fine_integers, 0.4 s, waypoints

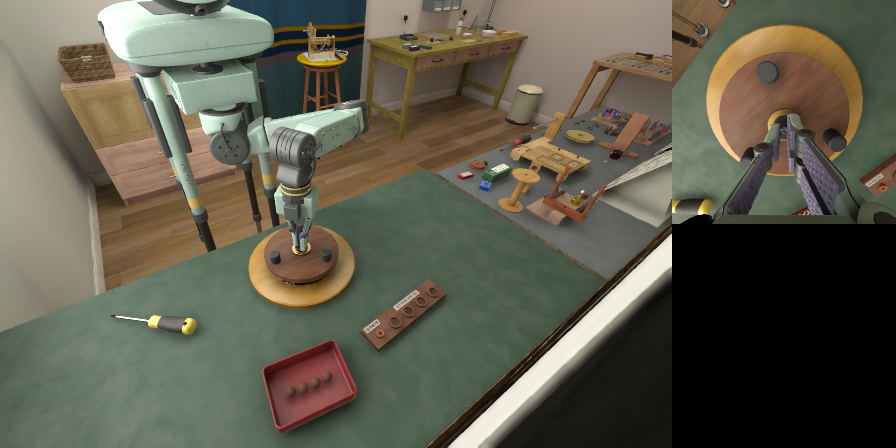R 603 15 92, 0 0 -100, 71 70 0, 8. Base. Camera 1083 -218 619, -61 43 -67, 56 83 2
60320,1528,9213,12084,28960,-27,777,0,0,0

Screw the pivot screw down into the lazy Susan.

60320,1528,9013,12112,28948,-28,1991,13,1,0
